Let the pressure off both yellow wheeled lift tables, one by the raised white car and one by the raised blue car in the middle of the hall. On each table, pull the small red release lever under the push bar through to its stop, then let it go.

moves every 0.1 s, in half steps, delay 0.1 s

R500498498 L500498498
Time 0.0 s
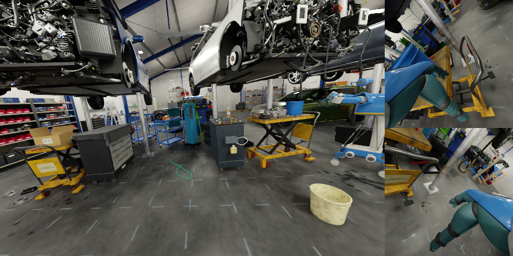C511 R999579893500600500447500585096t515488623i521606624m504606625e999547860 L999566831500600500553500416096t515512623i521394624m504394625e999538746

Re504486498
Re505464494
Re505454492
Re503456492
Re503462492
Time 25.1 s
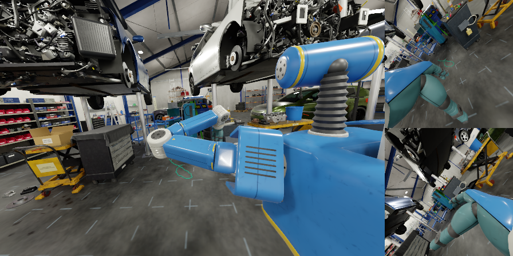C511 R612623442419485556557500582096t515488623i521605624m504607625e697612346 L533566439500600500514500401096t515512623i521394624m504394625e464538376

B517557500
B518560499
B519562500
B519564500
B520566500
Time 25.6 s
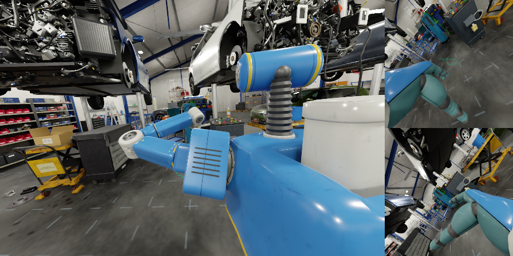C511 R580623447419485556557500582096t515488623i521605624m504607625e666612351 L501566444500600500514500401096t515512623i521394624m504394625e433538381

B520567499
B520569499
B520569499
B522572500
B522572500
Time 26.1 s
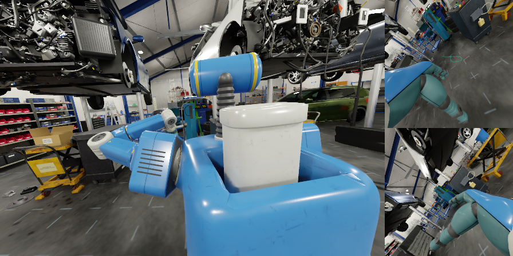C511 R544623452419485556557500582096t515488623i521605624m504607625e629612356 L465566449500600500514500401096t515512623i521394624m504394625e396538386

B522574500
B522573499
B522574499
B522575500
B522575500
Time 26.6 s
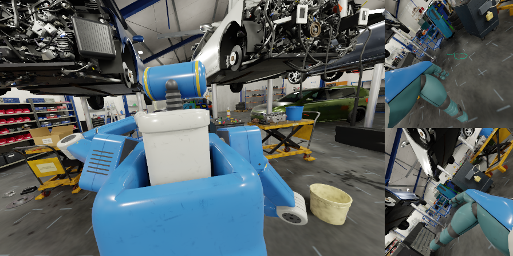C511 R504623458419485556557500582096t515488623i521605624m504607625e589612363 L425566456500600500514500401096t515512623i521394624m504394625e356538393

B523575499
B523576499
B523575500
B523576500
B523576499
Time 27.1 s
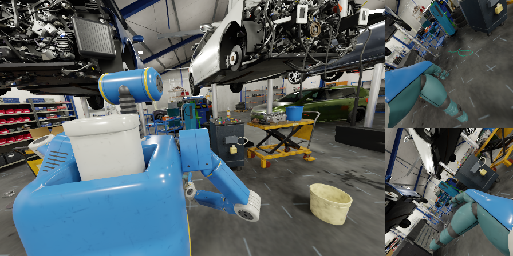C511 R463623465419485556557500582096t515488623i521605624m504607625e548612369 L384566463500600500514500401096t515512623i521394624m504394625e315538400

B522576499
B522575500
B522573500
B521571500
B521570499
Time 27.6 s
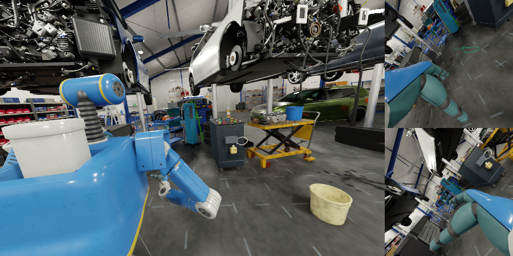C511 R422623471419485557557500582096t515488623i521605624m504607625e507612375 L343566469500600500513500401096t515512623i521394624m504394625e274538407

B521569499
B521568500
B519566500
B519564499
B519564499
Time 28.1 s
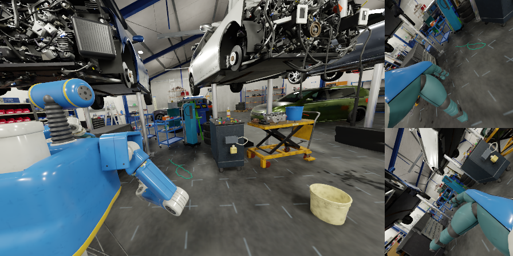C511 R385623478419485557557500582096t515488623i521605624m504607625e470612381 L305566475500600500513500401096t515512623i521394624m504394625e237538413

B518561500
B517558500
B517557500
B517554500
B516551500
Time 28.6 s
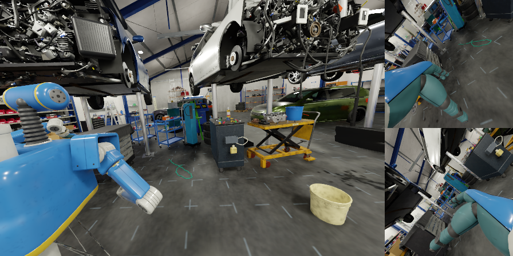C511 R352623483419485557558500582096t515488623i521605624m504607625e437612386 L273566481500600500513500401096t515512623i521394624m504394625e204538418

B515550499
B514547499
B513545500
B512541500
B511538500
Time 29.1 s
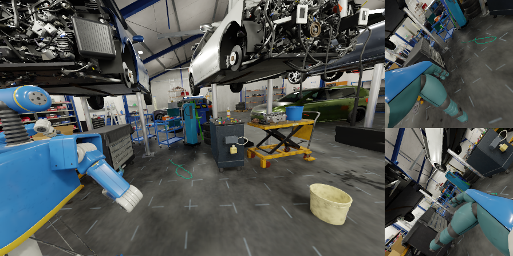C511 R325623487419485557558500582096t515488623i521605624m504607625e410612391 L246566485500600500513500401096t515512623i521394624m504394625e178538423

B511535500
B510532500
B509529499
B507526500
B507523500
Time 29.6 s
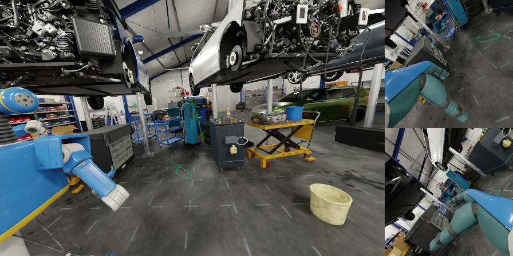C511 R307623491419485557558500582096t515488623i521605624m504607625e392612394 L228566489500600500513500401096t515512623i521394624m504394625e159538426

B506520500
B505516500
B503513500
B503509500
B502506500
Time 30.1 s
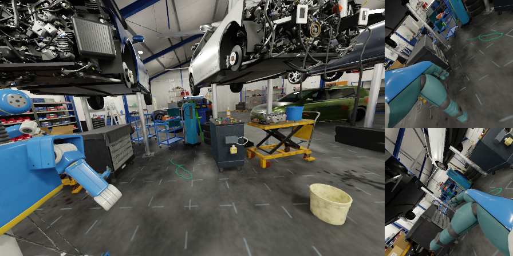C511 R297623492419485557558500582096t515488623i521605624m504607625e382612395 L217566490500600500513500401096t515512623i521394624m504394625e149538428

hold
hold
hold
hold
hold
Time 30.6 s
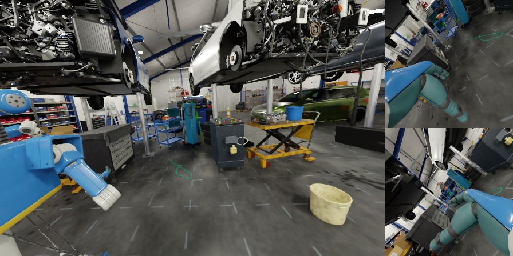C511 R295623492419485557558500582096t515488623i521605624m504607625e380611396 L216566490500600500513500401096t515512623i521394624m504394625e147538428

hold
hold
B501503500
B502506500
B504509500
B505512500
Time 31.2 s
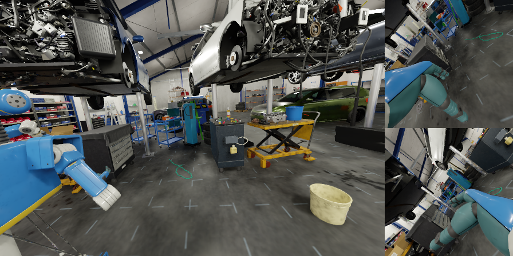C511 R295623493419485557558500582096t515488623i521605624m504607625e379612396 L216566491499600500513500401096t515512623i521394624m504394625e146538428

B507516500
B508519500
B509522501
B510525501
B512528501
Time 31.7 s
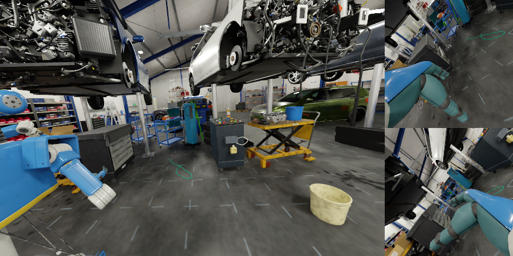C511 R286623495419485557558500582096t515488623i521605624m504607625e370612399 L207566493500600500513500401096t515512623i521394624m504394625e137538431

B513531500
B514534500
B515537501
B517540501
B518543501
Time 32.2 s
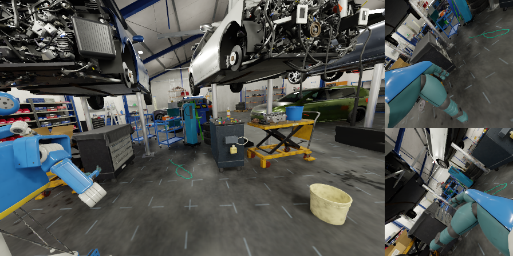C511 R268623500419485557557500582096t515488623i521605624m504607625e352612404 L189566498500600500513500401096t515512623i521394624m504394625e119538435

B519545501
B519547501
B521550500
B522552500
B523554501
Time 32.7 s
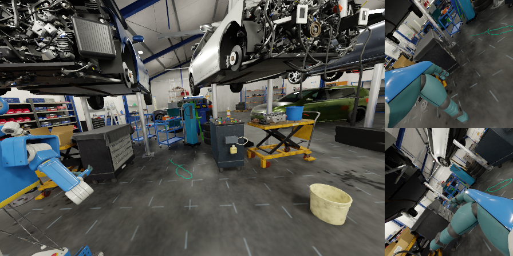C511 R242623507419485557557500582096t515488623i521605624m504607625e327612411 L163566504500600500513500401096t515512623i521394624m504394625e094538442

B523557501
B524559501
B525561501
B525562501
B526564501
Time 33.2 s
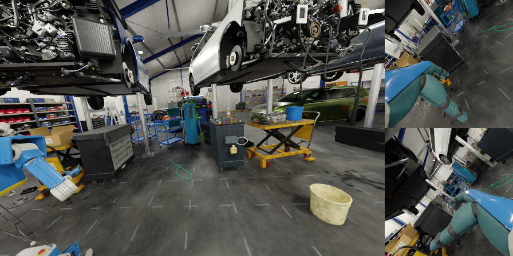C511 R210623515419485556557500582096t515488623i521605624m504607625e295612420 L131566513500600500514500401096t515512623i521394624m504394625e062538450

B527566502
B528566502
B529569501
B529569501
B529571501
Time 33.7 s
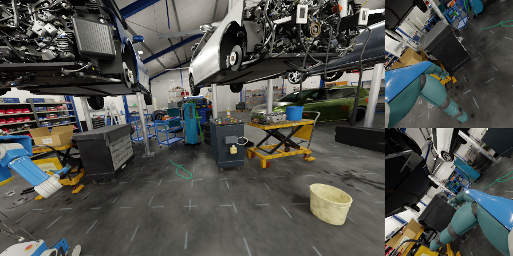C511 R173623525418485556557500582096t515488623i521605624m504607625e259612430 L094566522500600500514500401096t515512623i521394624m504394625e026538459

B529571501
B530572501
B530572501
B530573501
B530574502
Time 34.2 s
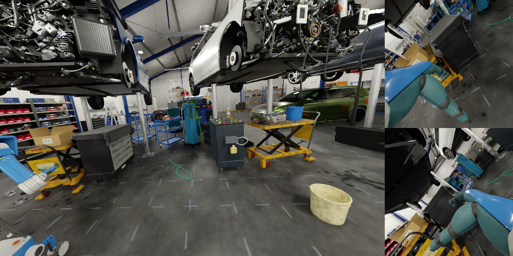C511 R133623535418485556556500583096t515488623i521605624m504607625e219612440 L054566532500600500515500401096t515512623i521394624m504394625e000538468

B530573502
B531573501
B531573501
B530573501
B530573501
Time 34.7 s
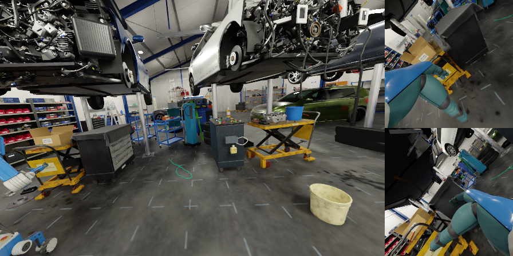C511 R092623546418485555556500583096t515488623i521605624m504607625e179612451 L013566542500600500515500401096t515512623i521394624m504394625e000538478

B530572501
B530571502
B529570502
B528569501
B527567501
